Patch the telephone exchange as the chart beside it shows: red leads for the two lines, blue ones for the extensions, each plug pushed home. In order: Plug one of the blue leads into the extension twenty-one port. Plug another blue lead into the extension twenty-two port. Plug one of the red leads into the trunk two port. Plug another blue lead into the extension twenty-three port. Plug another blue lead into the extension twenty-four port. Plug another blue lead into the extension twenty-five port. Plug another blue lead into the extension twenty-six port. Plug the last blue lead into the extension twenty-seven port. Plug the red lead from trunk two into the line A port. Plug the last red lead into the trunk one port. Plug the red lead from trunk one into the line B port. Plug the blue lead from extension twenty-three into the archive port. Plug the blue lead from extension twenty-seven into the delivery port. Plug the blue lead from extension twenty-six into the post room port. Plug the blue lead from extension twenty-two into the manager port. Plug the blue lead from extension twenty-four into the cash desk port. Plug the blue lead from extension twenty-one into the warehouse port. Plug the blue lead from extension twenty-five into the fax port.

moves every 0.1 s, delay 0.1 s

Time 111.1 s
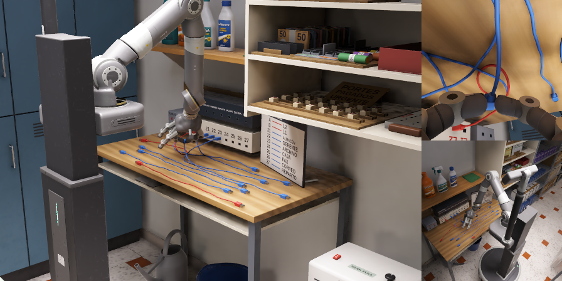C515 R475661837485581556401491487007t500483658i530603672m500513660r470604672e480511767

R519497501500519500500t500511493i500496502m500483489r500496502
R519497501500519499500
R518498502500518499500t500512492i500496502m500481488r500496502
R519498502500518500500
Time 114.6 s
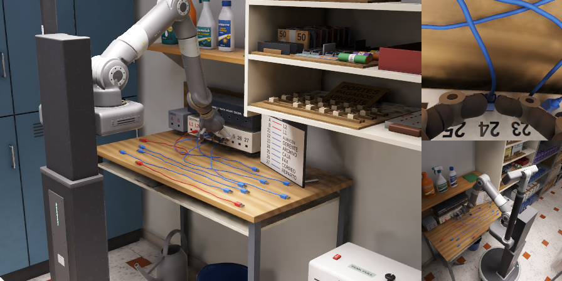C515 R514664848533581548424493565007t500483658i530596676m500514660r470595676e468516788

R504500508
R506499510500499499500
R508499511
R509500511
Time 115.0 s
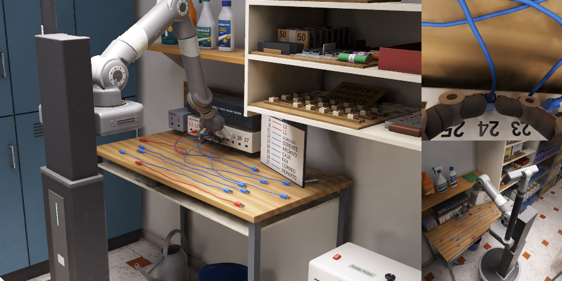C515 R515664849533581548424493564008t500482658i530596676m500513660r470595676e468517788

R509500512
hold
R508500509
hold
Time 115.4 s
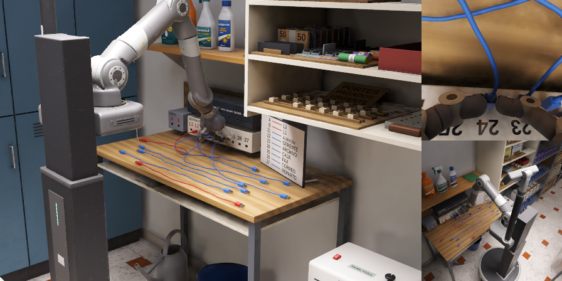C515 R515664850533581548424493564008t500483657i530596676m500514660r470595676e468517788

hold
R504501504505500503500
R501501501508500506500
R500501500509499508500
R501501500509499508500t500513494m500480489e539512459
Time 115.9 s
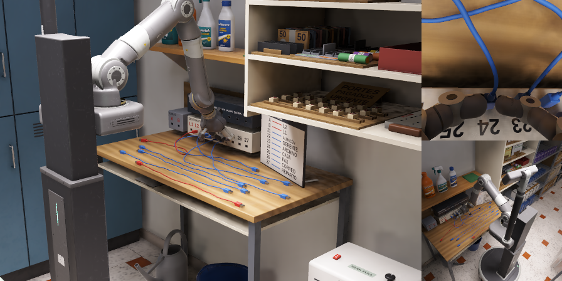C515 R515664850530579553424486564008t500483657i530596676m500514660r470595676e474517783

R501501500509500508500t500508496i500508495m500486492r500507497
R501500501508500506500t500500499i500521488m500498497r500517491
R501500501505499504500t500494501i500522487m500506499r500526483
Rt500493501i500520487m500508499r500521485
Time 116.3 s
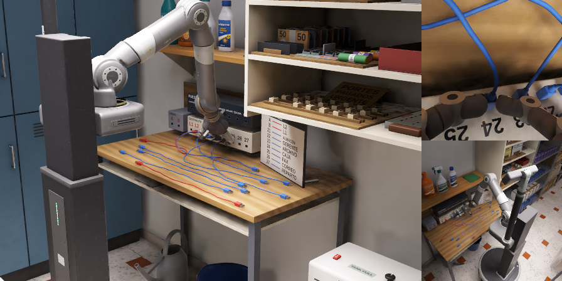C515 R515664850522575562427471561008t500483657i530601674m500514660r470602673e487522769

R499500500t500493501i500513489m500508501r500514489
R497499498t500496500i500511491m500504501
R491493493t500499500i500512489
R484485488i500512488
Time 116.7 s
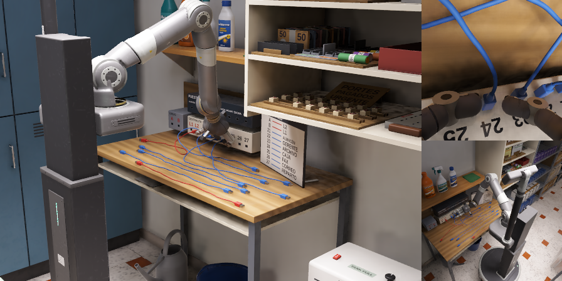C515 R514664849521575563426469560022t500476658i530622660m500522660r470624657e488521766

R473479484500496499500i500509490
R466479485500492499500i500501499
R466487493501487498500i500496504
R468496502502483497500i500496504
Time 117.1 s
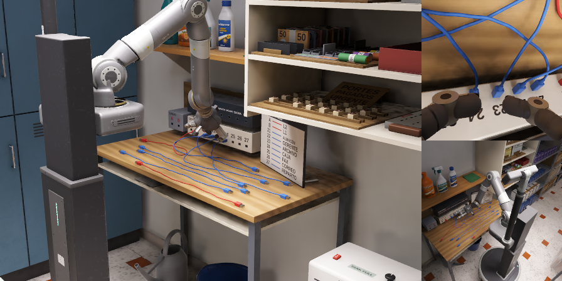C515 R504656844518574565423470556022t500476658i530629652m500522660r470625657e484513763

R470501508504482496500i500496504
R472502509505482496500
R472502509506482496500
R473503509506483497500
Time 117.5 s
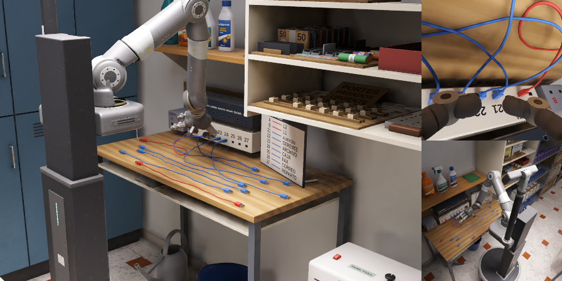C515 R489655846503569572408474529022t500476658i530625656m500522660r470625657e487516761

R473503510506483497500
R473502510505482498500
R473501510504481498500
R474502509503481498500
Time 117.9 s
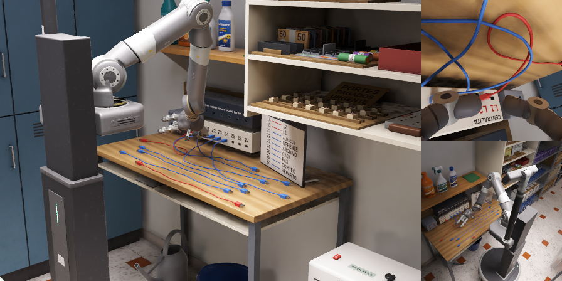C515 R476656851486564576403477501022t500476658i530625657m500522660r470625657e491521761

R474502510502482499500
R474502510500482499500
R475501510498481498500
R475501510498481497500
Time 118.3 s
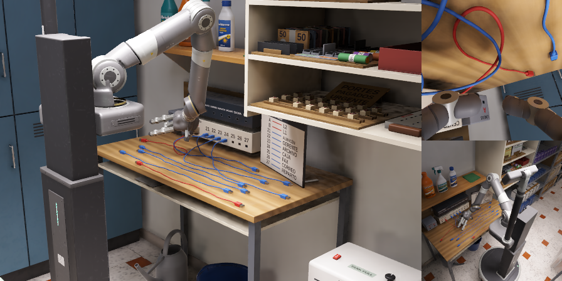C515 R464657855467563570406480473022t500477658i530625657m500522660r470625657e490524765

R475502510497482497500
R475501510497482497500
R475501511497481497500
R473502511498481497500
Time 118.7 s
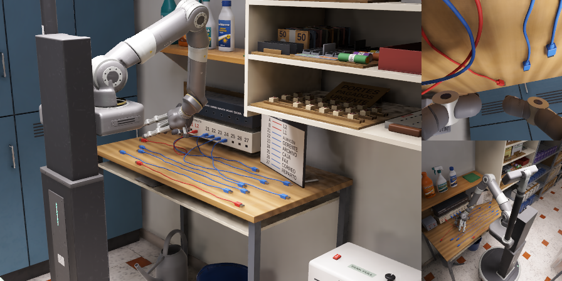C515 R454658858453567558414482452022t500476658i530625657m500522660r470625657e484523774

R469505511499482497500
R465510511500483497500
R463516510500487498500
R464520508500493499500
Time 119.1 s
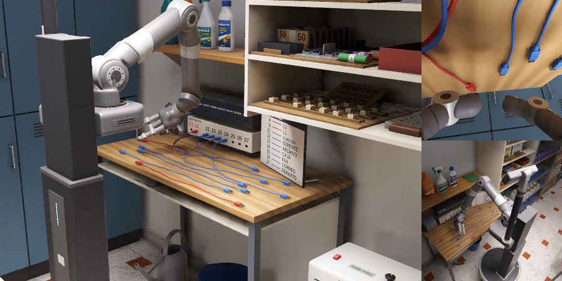C515 R440660863442570542430485430022t500476658i530625657m500522660r470625657e475525787

R472518506500497500500
R482513503
R491507501
hold
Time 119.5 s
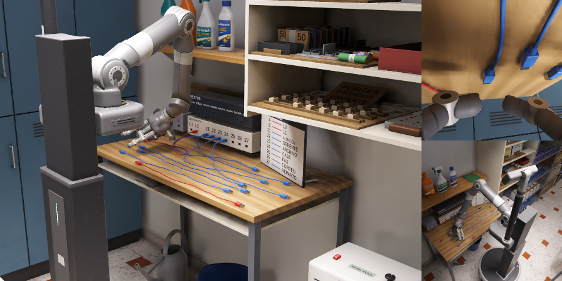C515 R428668865440570538436485425022t500476658i530625657m500522660r470625657e473531794

hold
hold
R498506502
R495513504
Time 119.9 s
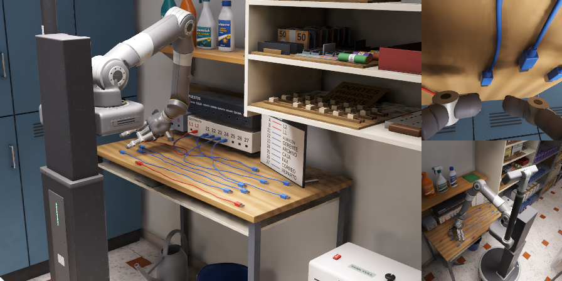C515 R427669865440570538435485425022t500476658i530625657m500522660r470625657e473533795

R496515503
R498514501
R499512500
R499509500
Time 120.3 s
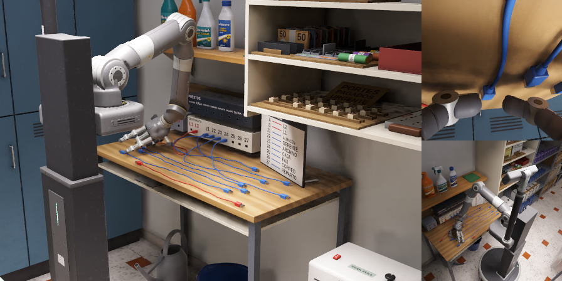C515 R425676866440570538435485425022t500476658i530625657m500522660r470625657e474538797

R500505500
hold
hold
Rt500503500m500496500
Rt500504500m500495500
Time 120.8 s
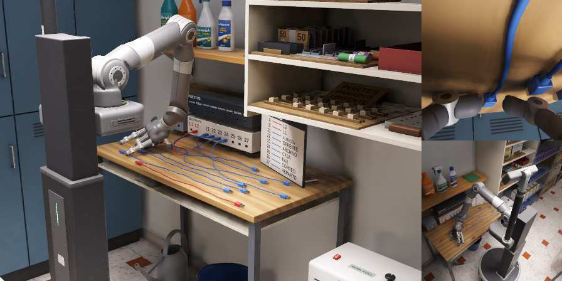C515 R425677867440570538435486425022t500477658i530625657m500522660r470625657e474539798

Rm500495500
Rt500503501m500495500
Rt500503501m500495500
Rt500503500m500495500
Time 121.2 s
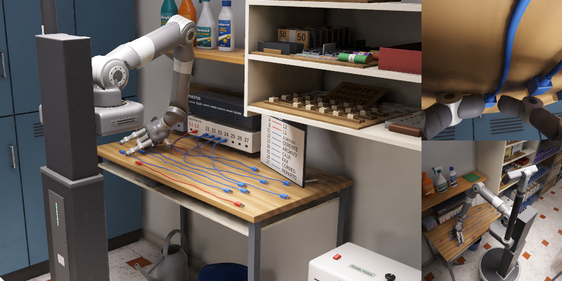C515 R425677866440570538435485425012t500481658i530625657m500516660r470625657e474539798

Rt500504500m500495500
Rt500499500m500499500
Rt500502498i500497503m500494497r500497502
Rt500503498i500494505m500494496r500494505
Rt500505498i500494505m500492496r500493506
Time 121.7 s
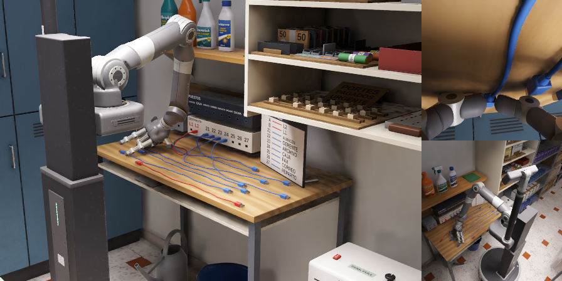C515 R425677866440570538435485425008t500482658i530624658m500513660r470623659e474539798

Rt500505498i500495504r500494505
Rt500506497i500494505m500491495r500492506
Ri500493505m500490495
Rt500507497r500494504
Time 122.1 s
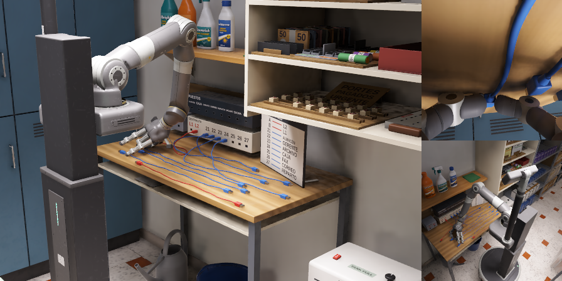C515 R425677866440570538435485425008t500482658i530619662m500513660r470616664e474539798

Rm500489494r500495503
Rt500508496i500493505m500488493r500495503
R500501501i500492505m500487493r500496503
R500499501t500509495i500492505m500486492r500496502
